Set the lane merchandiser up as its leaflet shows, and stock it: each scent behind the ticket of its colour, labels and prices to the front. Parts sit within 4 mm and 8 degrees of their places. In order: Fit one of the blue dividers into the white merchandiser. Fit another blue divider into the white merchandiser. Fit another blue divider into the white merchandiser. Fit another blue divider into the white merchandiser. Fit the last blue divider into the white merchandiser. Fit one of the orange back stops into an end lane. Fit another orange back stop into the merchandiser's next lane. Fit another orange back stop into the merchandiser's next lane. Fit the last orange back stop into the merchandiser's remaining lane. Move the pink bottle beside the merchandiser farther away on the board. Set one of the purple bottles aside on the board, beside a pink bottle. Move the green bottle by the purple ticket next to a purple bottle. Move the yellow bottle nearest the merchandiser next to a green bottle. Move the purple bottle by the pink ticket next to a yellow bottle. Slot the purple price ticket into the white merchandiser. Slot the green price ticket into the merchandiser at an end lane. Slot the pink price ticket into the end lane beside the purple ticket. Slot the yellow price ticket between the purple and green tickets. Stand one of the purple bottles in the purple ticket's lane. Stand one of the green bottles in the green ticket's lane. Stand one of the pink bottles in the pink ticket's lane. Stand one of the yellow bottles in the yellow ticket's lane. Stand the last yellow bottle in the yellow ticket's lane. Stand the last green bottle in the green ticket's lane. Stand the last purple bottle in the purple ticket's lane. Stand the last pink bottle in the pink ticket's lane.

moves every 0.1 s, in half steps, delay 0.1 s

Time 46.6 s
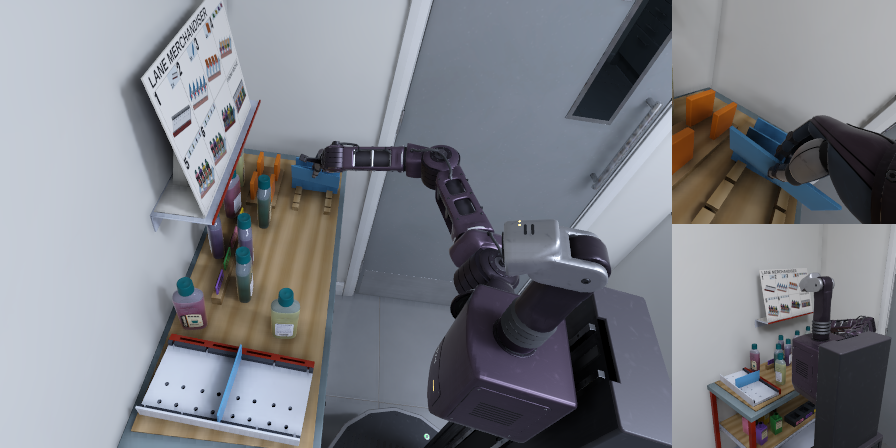C547 R511706493476596515512488598000t514528606i518539601m504539598r490555602l477557591e582652441

hold
hold
R500492497497500500500
R499484494496498502500
R501470493493496502500
R502458491489494501500
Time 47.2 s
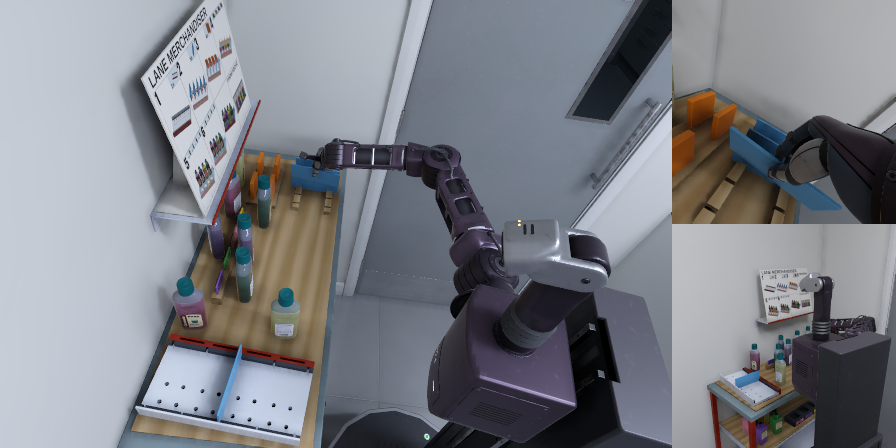C547 R511704492475596513511490599000t514528606i518539601m504539598r490555602l477557591e583651441

R500444490486492501500
R499434489483490502500
R496422483480488502500
R492418472480484502500e500472497
R486426454483476502500e500472497
